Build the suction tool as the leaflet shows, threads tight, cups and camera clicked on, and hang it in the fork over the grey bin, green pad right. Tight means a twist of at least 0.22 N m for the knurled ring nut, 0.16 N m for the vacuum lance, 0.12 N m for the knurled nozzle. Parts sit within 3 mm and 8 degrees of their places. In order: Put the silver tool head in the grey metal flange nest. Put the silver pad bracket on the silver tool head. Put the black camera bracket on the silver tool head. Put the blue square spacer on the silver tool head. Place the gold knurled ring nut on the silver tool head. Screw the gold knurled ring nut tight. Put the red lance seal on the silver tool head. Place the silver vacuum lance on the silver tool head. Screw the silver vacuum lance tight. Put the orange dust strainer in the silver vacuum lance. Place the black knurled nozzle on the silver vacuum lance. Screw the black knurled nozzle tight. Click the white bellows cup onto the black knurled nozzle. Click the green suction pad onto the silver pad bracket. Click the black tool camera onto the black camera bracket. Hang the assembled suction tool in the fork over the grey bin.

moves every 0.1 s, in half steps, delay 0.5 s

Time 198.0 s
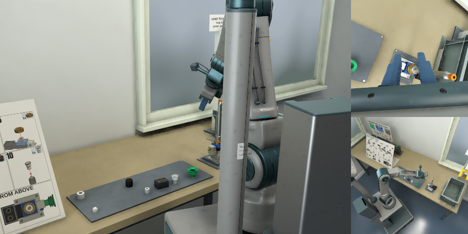C517 R526594584478582553525452584027e545500478

R426544455496416456500
R429544454495416460500
R427546453495414462500
R426544455494414466500
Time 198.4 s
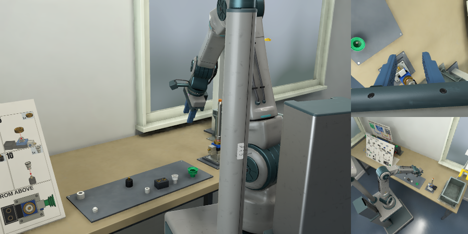C517 R512602575483589543461454580041e540501479

R426548455493412468500
R429548454491412471500
R428548456490410473500
R428548456489410477500
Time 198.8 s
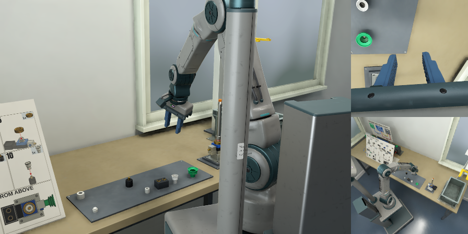C517 R497611566488594531413475542041e533504483

R428552456489410479500
R431554454486410482500
R431556454485410484500
R436554460486418488500e458542539
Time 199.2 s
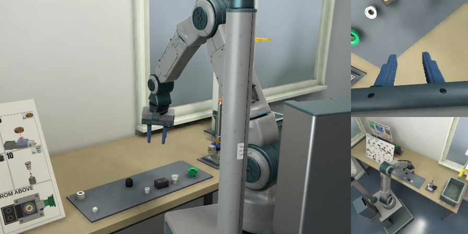C517 R483620557493598520402496483041e525508489

R447552464488428491500
R465542475491452496500
R485530486494474499500
R495514495498490500500
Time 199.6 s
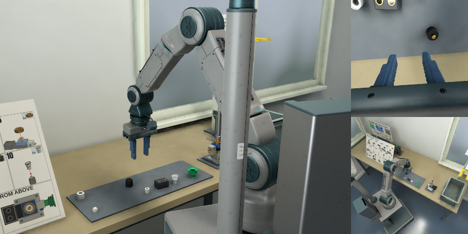C517 R469631548497600508430504428041e517515497

R499504498500496500500
hold
hold
hold
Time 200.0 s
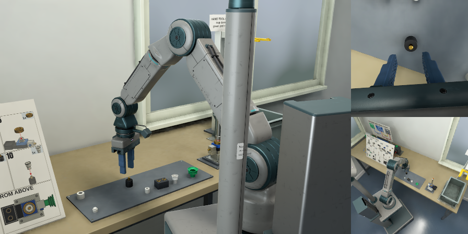C517 R461640543500600500461501408041e511522503

hold
R505504497
R509508496
R514518495
R513526497
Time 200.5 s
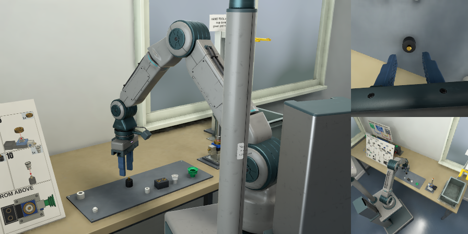C517 R461640542500600500463501407041e511522503

R509538498
R502542499
R500538500
R500528500
hold
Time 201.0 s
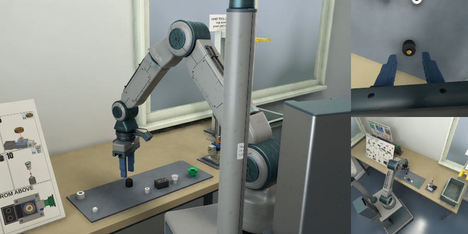C517 R462643542500600500463501407041e511522503

R500504500
hold
R500500500500500500460
hold
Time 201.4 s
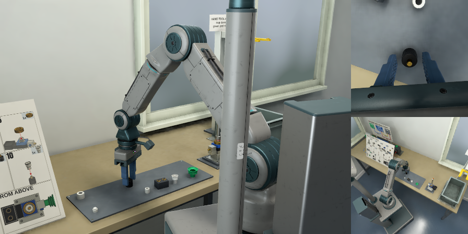C517 R463650541500600500462500407041e508526506

hold
hold
hold
hold
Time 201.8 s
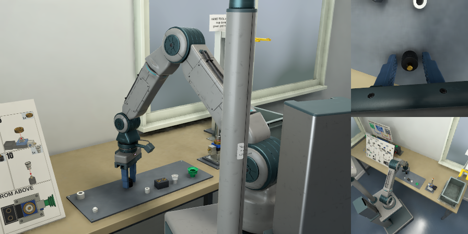C517 R463652541500600500462500407039e508526506

R500490500
R502478500
R509458504500496500500
R520442511500488500500
R536428523500478500500
R550422531498468500500
R559426537498462500500
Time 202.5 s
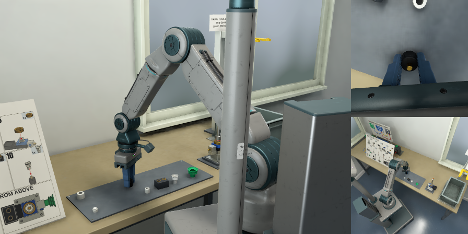C517 R463650541500600500462500407024e509525506

R563432538500460500500
R562438540500460500500
R562440540500460500500
R560442539500460500500
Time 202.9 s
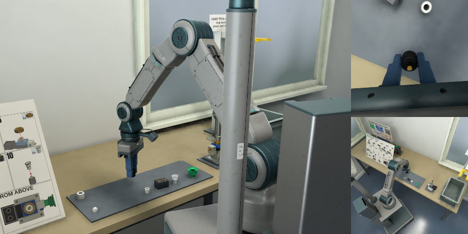C517 R468639544500600501472501404024e518518504

R561444537500460500500
R562446540500460500500
R562450540500460500500
R562452540500460500500
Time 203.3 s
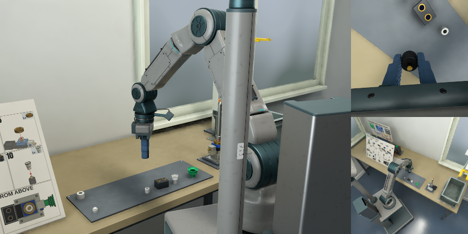C517 R480625552500600500500500400024e531513502

R563452538500460498500
R562452540500460498500
R562454540500460500500
R562456540498460500500
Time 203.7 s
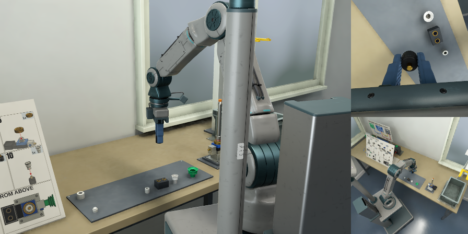C517 R492614560500600500527500404024e540509501

R564456540500460500500
R562458540500460500500
R562458540500460500500
R562460542500460500500
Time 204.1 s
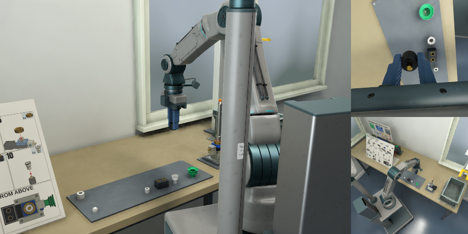C517 R505604568500600500553500415024e547508500

R562462542500460500500
R562462542500460500500
R564462542500460500500
R564466542500460500500
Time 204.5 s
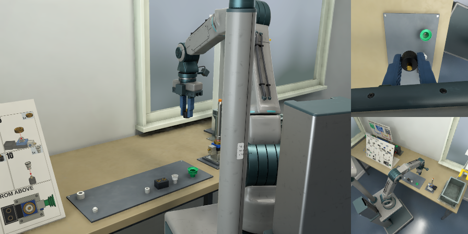C517 R517596576500600500574500433024e553508501

R564470542500460500500
R560474541500464498500
R555480538500468498500
R538492530500476500500
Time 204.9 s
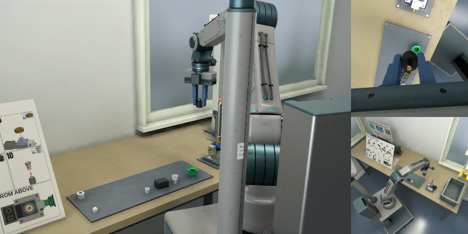C517 R529588584500600499590500456024e558510504

R524502520500486500500
R510504511
R503502503
hold
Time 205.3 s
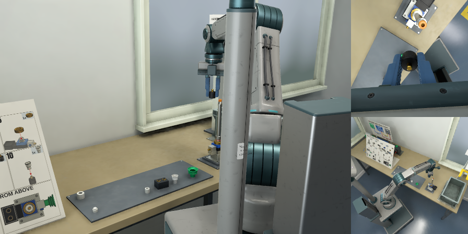C517 R542582592500600499598499481024e563513509

hold
R501502504500496500500
R504506509500492500500
R506512516500486500500
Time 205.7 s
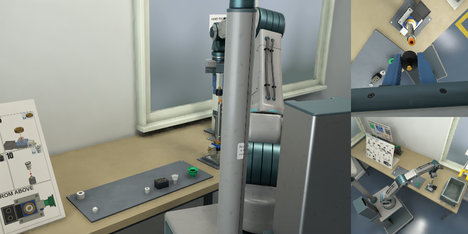C517 R546582596501600499599499490024e564514511

R507516520501484502500
R506516518501486502500
R507514512500490500500
R503510505
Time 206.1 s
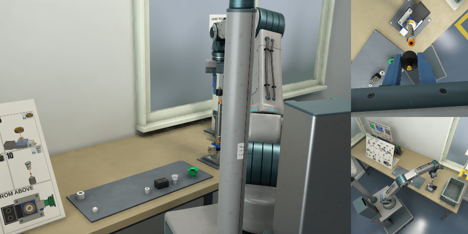C517 R546582597501600499600499492024e564515512

R501510502
R500510500
R500512500
R500508500
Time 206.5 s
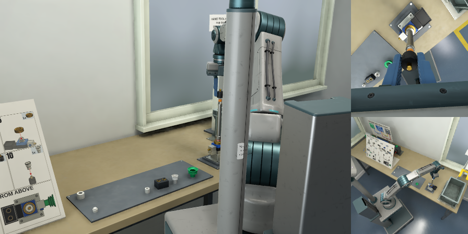C517 R548585600500600500600500502024e566517515

hold
hold
R500504500
R500510500
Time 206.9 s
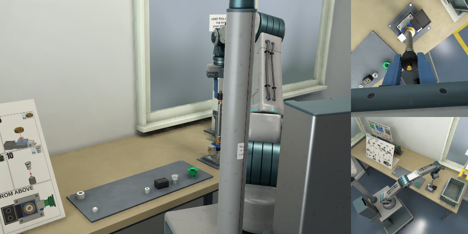C517 R548587600500600500600500502024e566518515

R500516500
R500514500
R500508500
R500504500
hold
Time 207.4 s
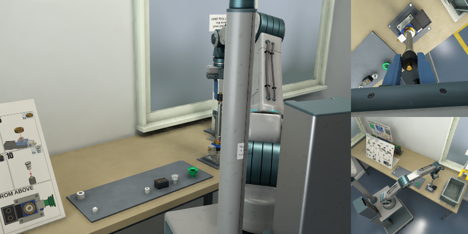C517 R548589600500600499600500502024e566518516

hold
R500504500500530500500
R502504500500562500500
R502504500500590500500
R500504500500604500500
R500504500500614498500
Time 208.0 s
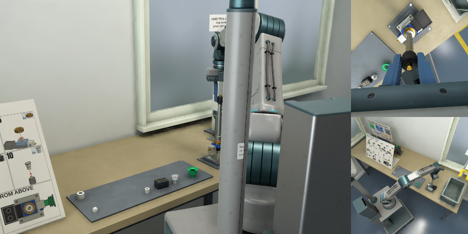C517 R548590600500600500600500502024e566518516

R500504500500616498500
R502504500500614500500
R502504500500614500500
R500504500498614500500
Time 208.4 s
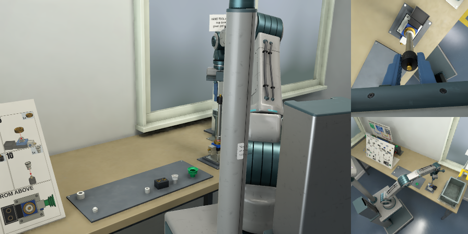C517 R548590600500600500591500460024e563517515

R500504500499616498500
R500504500500616498500
R500504498500616500500
R500504498500614500500
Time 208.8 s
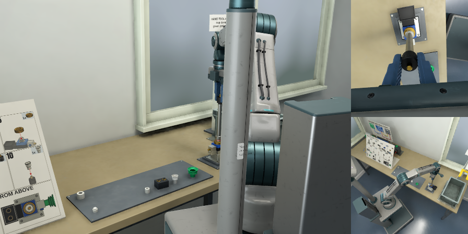C517 R548590600500600500537500407024e559517514

R500504500498614500500
R500504500498614500500
R500504500500616500500
R500504500500616500500
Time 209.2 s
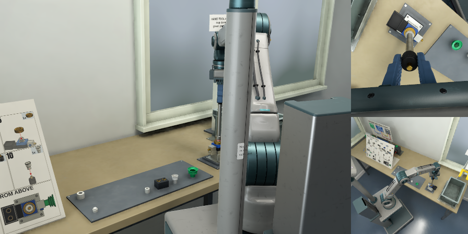C517 R548590600500600500469500405024e555516514

R500504500500616500500
R500504500498614500500
R498504500500614500500
R498504500500614500500
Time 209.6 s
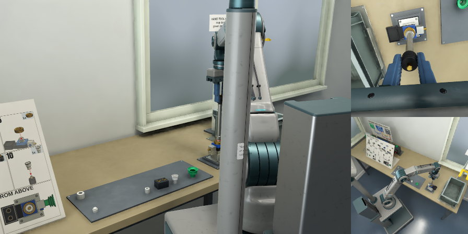C517 R548590600500600500407500463024e550516514

R500504500500616500500
R500504500498616500500
R500504500500616500500
R500504500500614498500
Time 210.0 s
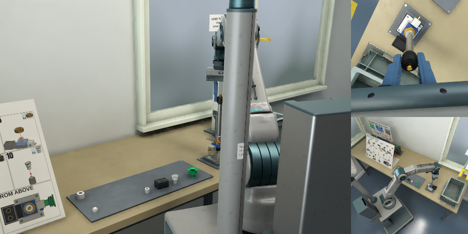C517 R548590600500600499408500539024e546517514

R500504500500614500500
R500504502500614500500
R500504502500616500500e466512504
R500504502500616498500
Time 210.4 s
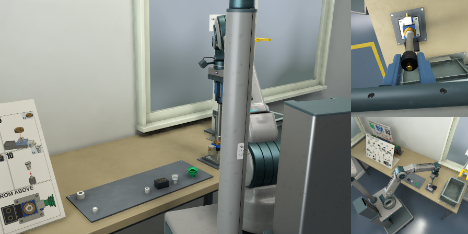C517 R548590600500600499463501593024e541518514

R500504500500614498500
R500504500500614500500
R500504500500612500500
R500504500500602498500
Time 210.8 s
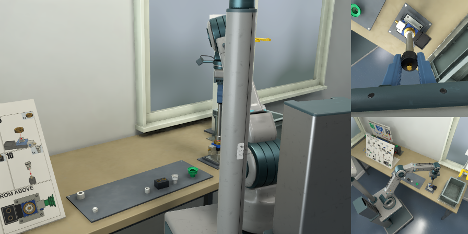C517 R548590600500600500539500592024e536519514

R500504500500586498500
R500504500500552500500
R501504502500522500500
hold
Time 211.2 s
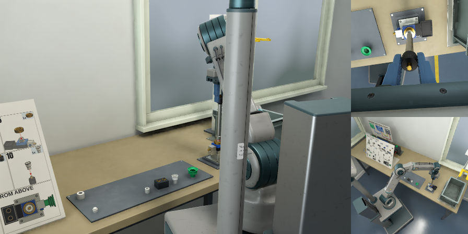C517 R548591600499600500593501538024e530521515

R500504500
hold
hold
hold
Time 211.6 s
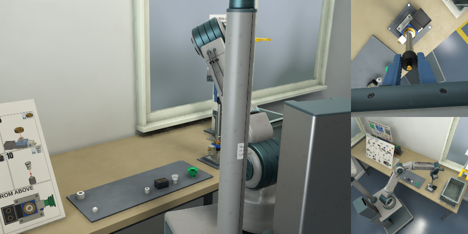C517 R548591600499600500599500490024e528523515

R500504502498500500515
R500504502500500500510
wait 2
R500498498500484498500
R500500500500454498500
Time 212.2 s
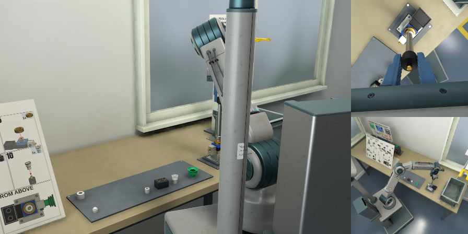C517 R548591600500600500599500489026e528523516

R500500500500424500500
R502500500498402501500
R500498500498390501500
R500498500500386500500
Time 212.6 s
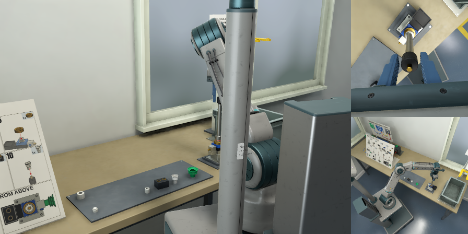C517 R548591600499600500599501489034e528523515

R499498498500386500500
R500500498500386500500
R500500500500386500500
R500500500500386502500
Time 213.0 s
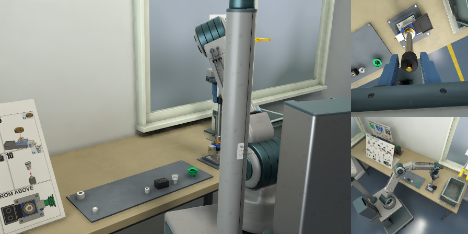C517 R548591600500600499590500543034e532521515

R500498500500386502500
R502498500500386500500
R500498498500386500500
R500500498498386500500
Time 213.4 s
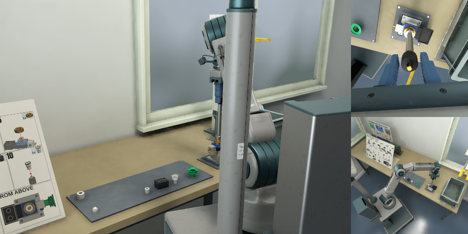C517 R548591600500600500533500594034e537519514

R500500500498386500500
R500500502500386500500
R500500500500386502500
R502500500500386502500
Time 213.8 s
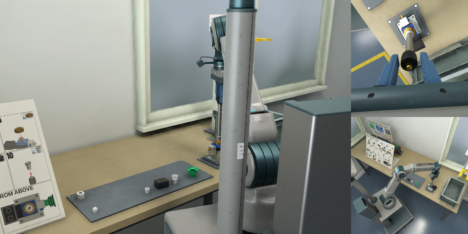C517 R548591600500600500457500590034e542517514

R502500500500386500500
R498500500500386500500
R499500498500386500500
R500500500500386500500
